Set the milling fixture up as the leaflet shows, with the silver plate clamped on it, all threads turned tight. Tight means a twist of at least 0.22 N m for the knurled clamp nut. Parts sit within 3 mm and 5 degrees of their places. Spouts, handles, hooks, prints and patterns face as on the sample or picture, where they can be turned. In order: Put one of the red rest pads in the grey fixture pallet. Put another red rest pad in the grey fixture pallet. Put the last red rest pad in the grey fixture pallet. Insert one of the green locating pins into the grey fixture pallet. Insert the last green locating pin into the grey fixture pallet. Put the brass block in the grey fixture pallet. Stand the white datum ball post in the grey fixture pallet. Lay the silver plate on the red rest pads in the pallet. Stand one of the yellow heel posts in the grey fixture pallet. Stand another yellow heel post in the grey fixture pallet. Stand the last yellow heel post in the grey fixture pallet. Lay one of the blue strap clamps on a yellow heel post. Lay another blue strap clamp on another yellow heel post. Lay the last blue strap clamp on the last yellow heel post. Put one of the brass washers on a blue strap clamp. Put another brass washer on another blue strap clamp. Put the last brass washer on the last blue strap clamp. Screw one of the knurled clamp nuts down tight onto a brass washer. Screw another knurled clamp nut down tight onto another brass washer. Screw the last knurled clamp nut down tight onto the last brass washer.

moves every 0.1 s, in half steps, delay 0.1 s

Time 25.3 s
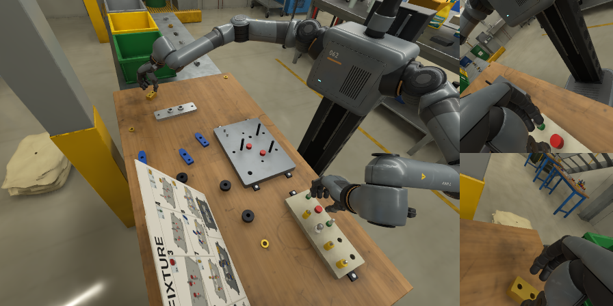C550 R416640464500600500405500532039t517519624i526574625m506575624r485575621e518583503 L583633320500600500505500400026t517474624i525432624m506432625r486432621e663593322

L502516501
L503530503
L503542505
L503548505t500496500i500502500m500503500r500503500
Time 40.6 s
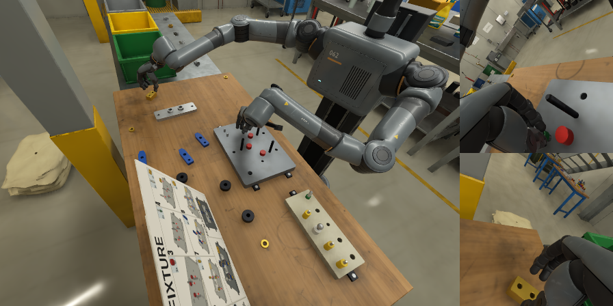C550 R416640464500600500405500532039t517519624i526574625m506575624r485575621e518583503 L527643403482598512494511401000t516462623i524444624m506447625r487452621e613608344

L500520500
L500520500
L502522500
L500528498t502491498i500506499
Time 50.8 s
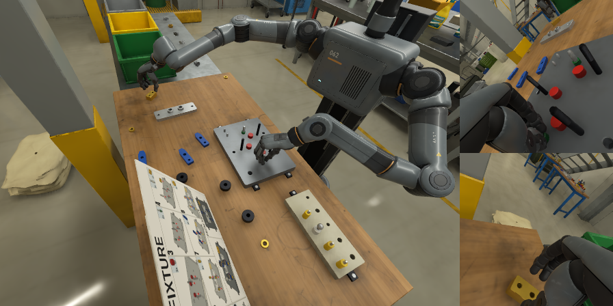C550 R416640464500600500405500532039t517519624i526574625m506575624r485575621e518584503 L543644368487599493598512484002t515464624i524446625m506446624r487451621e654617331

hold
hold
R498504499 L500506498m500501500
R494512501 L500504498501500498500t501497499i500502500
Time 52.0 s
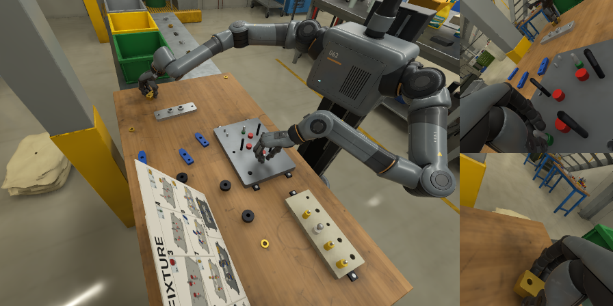C550 R414650465500600500405500532028t517524624i525568625m506570624r485570621e518588500 L544641368489599494598510484012t515468624i525441625m506440625r487446621e653615330

Rt500499500i500499500m500495500r500495500 L528460446501500498500t501505500i501493500m500493500r499491500
Rt500506499i500496499m500499500r501494500 L540466420503500495500r499491500
Rt501517496i499491497m500498499 L547476406503500495500
Rt503527491i499486495m500496497r500496499 L550482401503500495500
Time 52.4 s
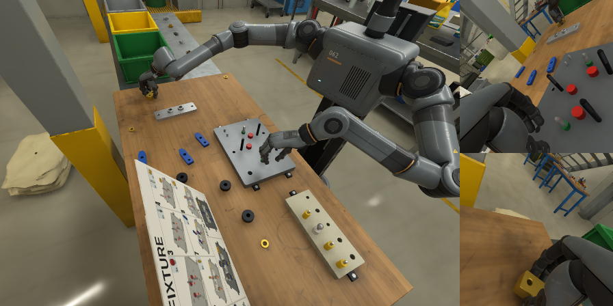C550 R414650465500600500405500532025t517524624i525566625m506566625r486564621e518588500 L549632357490599495598509484024t516474624i525433624m506433625r486434621e660608326

R500498500t503527491i499485495m500494497r500495498 L550486401503500495500
R500490500t503527491i499484495m500493498 L550490401502500493500
R502476500i499483495 L550494401502500493500
R514452490500498500500 L552496399503500495500
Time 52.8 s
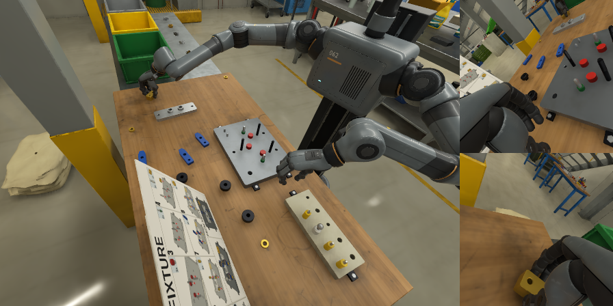C550 R415650465500600500405500532022t517527624i525565625m506566624r486563621e518588500 L560629336494600497599505484027t517475624i526431624m506432625r486432621e675598325

R530436480500494500500 L552500401503500495500
R553438464500488500500 L551504403503498495500
R575454451500482500500e520460549 L546510411501498496500
R585472442500480500500e519462543 L535518432501500496500
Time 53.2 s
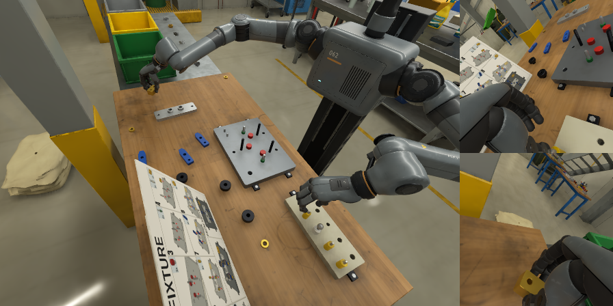C550 R421639461500600500404500528022t517527624i525565625m506566625r486563621e520582506 L571629315498600499599502484027t517475624i526431624m506432625r486432621e683591326

R591486441500478498500 L525522457501500496500
R590494439500478498500 L511514479
R590496439500478500500
R590498439500478498500
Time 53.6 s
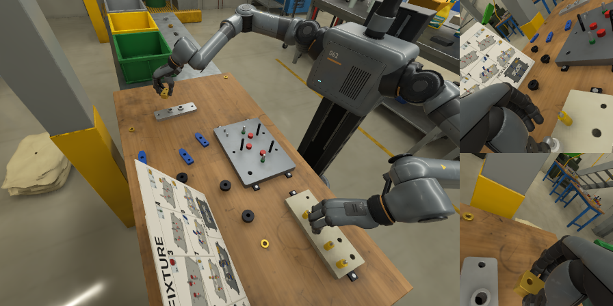C550 R440635448499600500401499512022t517526624i525565625m506566625r486563621e524576514 L577633304500600500599500484027t517475624i526431624m506432625r486432621e684591326

R590500439500478498500
R590498439500478498500
R590498439500480498500
R592498437498480500500e497498497
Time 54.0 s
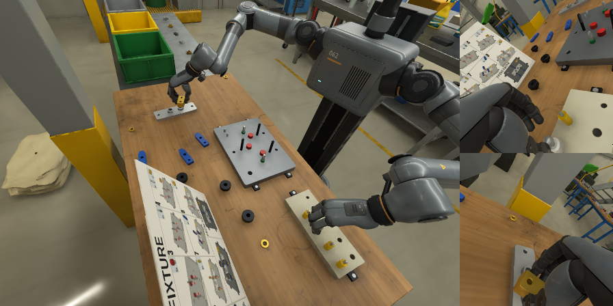C550 R459635435500600501400500496022t517526624i525565625m506566625r486563621e526574517 L577633304500600500599500485027t517475624i526431624m506432625r486432621e684591326

R592500437500478500500
R588498439500478498500
R590500439500478498500
R590500439500478500500
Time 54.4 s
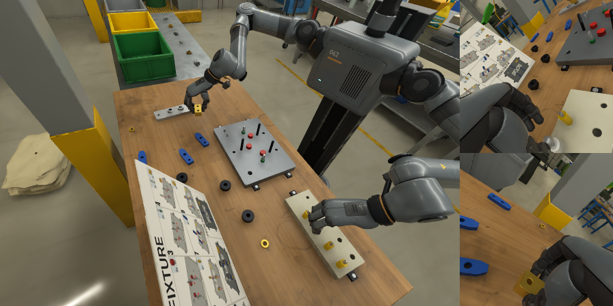C550 R479635422500600500402500480022t517526624i525565625m506566625r486563621e524576515 L577633304500600500599500485027t517475624i526431624m506432625r486432621e684591327

R589500441500478500500
R587502442500480498500e483528463
R581506445500482498500e483524463
R562510458500486500500
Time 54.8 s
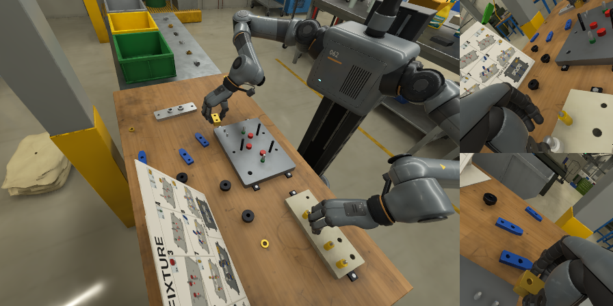C550 R498636409500600500406500465022t517526624i525565625m506566625r486563621e521582509 L577633304500600500599500485027t517475624i526431624m506432625r486432621e684591326

R540512472500490500500
R519506487
hold
R502498501
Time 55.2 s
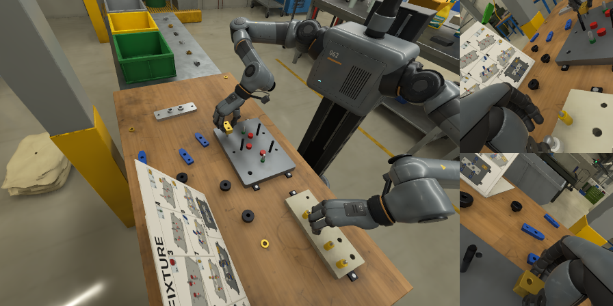C550 R508638402500600500409500458022t517526624i525565625m506566625r486563621e519586503 L577633304500600500599500485027t517475624i526431624m506432625r486432621e684591326

hold
R500498500500498500500
hold
R498502500
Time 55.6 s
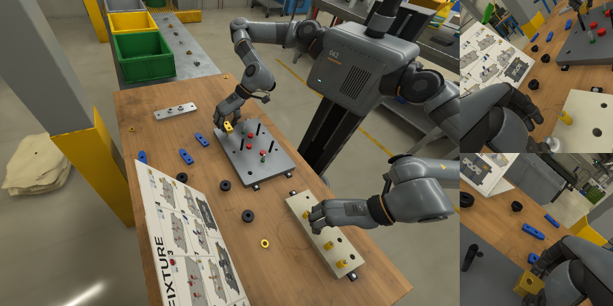C550 R508638402500600500410500457022t517526624i525565625m506566625r486563621e519586503 L577633304500600500599500485027t517475624i526431624m506432625r486432621e684591326

R496506501
R494508501500498500500
R496508501
R499508502500498500500
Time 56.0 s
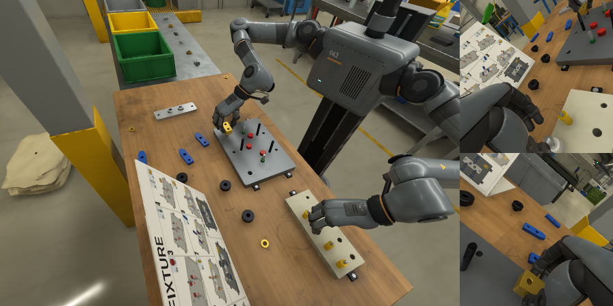C550 R507640402500600500410500456022t517526624i525565625m506566625r486563621e519586504 L577633304500600500599500485027t517475624i526431624m506432625r486432621e684591326

R500508500
R500510500
R500510500
R500510500
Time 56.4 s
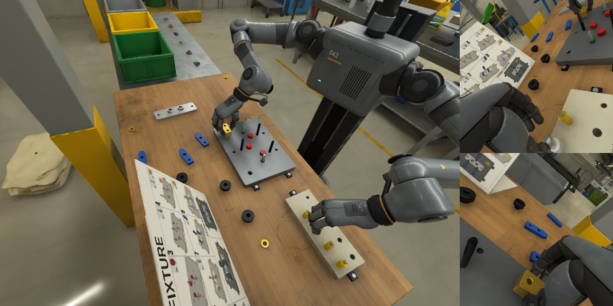C550 R507642402500600500410500455022t517526624i525565625m506565625r486563621e519587504 L577633304500600500599500485027t517475624i526431624m506432625r486432621e684591326

R500510500
R500510500
R500510500
R500510500
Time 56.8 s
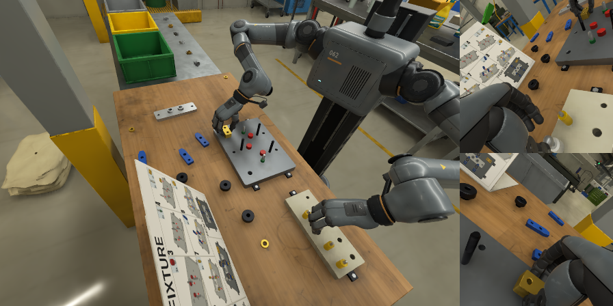C550 R507644402500600500410500456022t517526624i525565625m506565625r486562621e520589504 L577633304500600500599500485027t517475624i526431624m506432625r486432621e684591326

R500510500
R498500500500500500500
hold
R500500498
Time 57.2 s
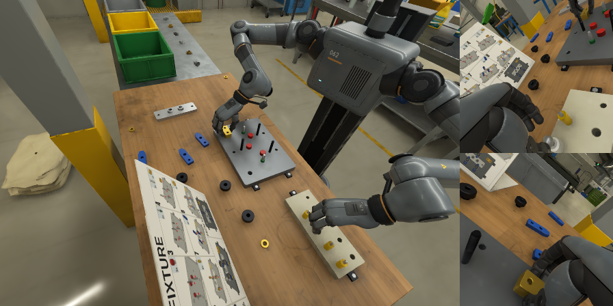C550 R507645402499600500410499456022t517526624i525565625m506565625r486562621e520589504 L577633304500600500599500485027t517475624i526431624m506432625r486432621e684591326

R500500500
hold
hold
R500498500t503525492i499486495r500497499 L500512500
Rt501511497i500493498m500497499r500498500 L500528500
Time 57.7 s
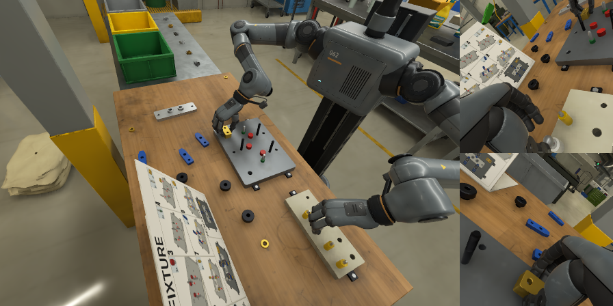C550 R507645402499600500410499456022t517526624i525565625m506565625r486562621e520589504 L577633304500600500599500485027t517475624i526431624m506432625r486432621e684591326

Rt500499500i500501500m500501500r500501500 L502540500
R500496500t500499500 L502546500t500497500i500502500m500503500r500503500
R500482500t500499500i500502500m500502500r500502500 L502542500t500495500i500504500m500505500r500505500
R498468500500502500500i500501500r500501500 L501532498t500495500m500505500
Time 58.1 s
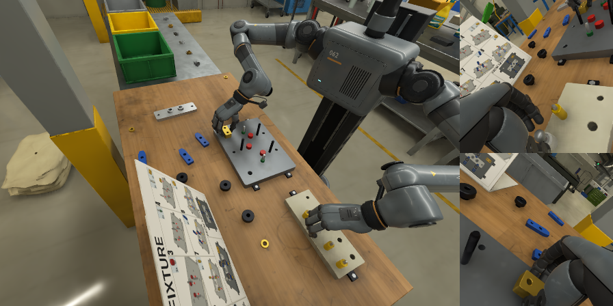C550 R507644402499600500410499456026t517524624i525566625m506566625r486563621e520589504 L577641304500600500599500485026t517474624i525431624m506432625r486432621e685594327

R486466510500512500500t500499500i500502500m500502500r500502500 L502518500t500495500i500504500m500505500r500505500
R472476521501522498500t500494500i501508500m500507500r499509500 Lt500501500i500504500m500505500r500505500
R463484527500530498500t500489500i501513500m500512500r499513500 Li500504500m500505500r500505500
R459492533500534500500t500485500i502516500m500515500r498518500 L498500500t501496499i500501500m500501500
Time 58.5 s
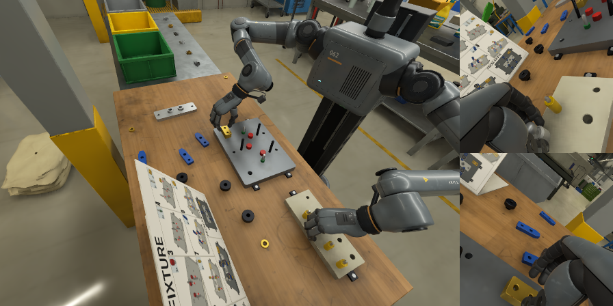C550 R504638404500600500407500463030t517522624i526569625m506569625r486566621e520586504 L578645304500600500599500485017t517470624i525436625m506438625r486438621e685596328

R457496533500536500500t500485500i501515500m500516500 Lt501485496i500504498m500501498r500502500
R457498533500536500500t500490500r499512499 Lt502477493i499507497m500502498
R457500533502536500500 Lt502479493i499510497m500505498
R455500534502538501500e497492495 L500496500i499511497m500506498
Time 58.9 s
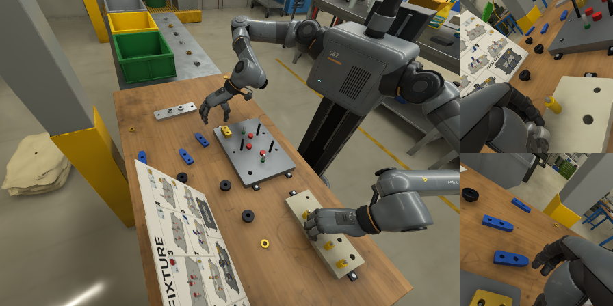C550 R495637411500600499401500489065t517506624i527587625m506587625r484584621e520585506 L578645304500600500599500485014t516468623i525436624m506438624r486442621e685596328

R456500531500536500500r500502500e497492497 L498476500m500507497
R456500531500536500500 L499454502t503483494i499512496
R459500533500536500500 L492434510
R459498533500536502500 L482428521
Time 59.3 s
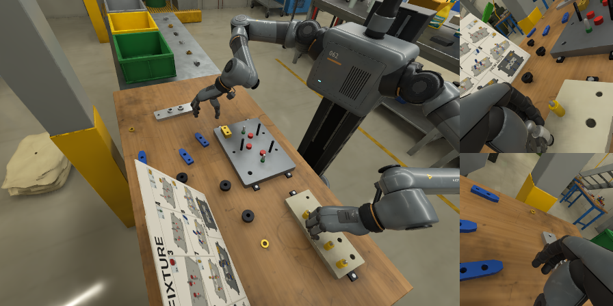C550 R485637418500600500401500517068t517504624i527589625m506589625r484589621e520584505 L577641304500600500599500485013t516467623i525436625m506438625r486442621e685594327

R457500533500536500500 L463440542
R455502534500536500500 L443456561
R457502533502536500500 L432476574
R456500531502536500500 L427490580
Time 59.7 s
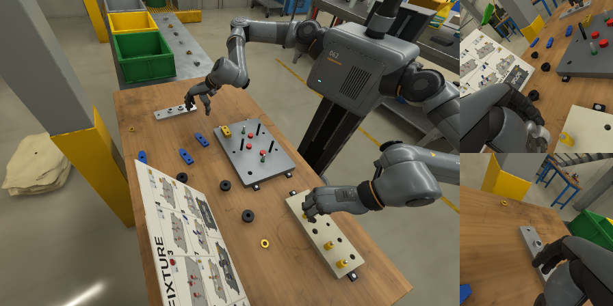C550 R476637425500600500410500543068t517504624i527589625m506589625r484589621e519585504 L570628312500600500599500485013t516467623i525436625m506438625r486442621e679593325

R456500531500534500500 L428498577
R456500531500536502500 L429498579
R459502533500536502500 L429498579
R459504533500536500500e496502484 L429500579
